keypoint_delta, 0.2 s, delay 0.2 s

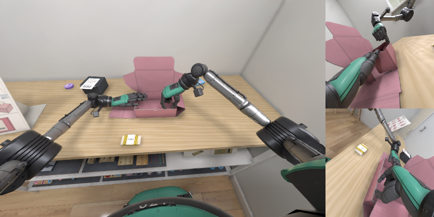R 36 401 378, -2 100 2, -100 -2 1, 12, tips 13 29 123, 16 68 125, 6 43 75, -10 40 66, -21 39 59. L -156 484 432, 61 79 6, -77 61 -21, 29, tips 56 -105 73, 27 -144 97, 4 -154 102, -18 -144 98, -40 -121 87. Base. Head -8 43. Camera 489, 1 74 67, 100 -1 0

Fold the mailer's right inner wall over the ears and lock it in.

R497522503525500495485501495t503489502i499518502m500500499r500500500l500500500 L500511503494505495502501498t502504505i500500500m500500500r500500500l500502502 B500500500 E500500
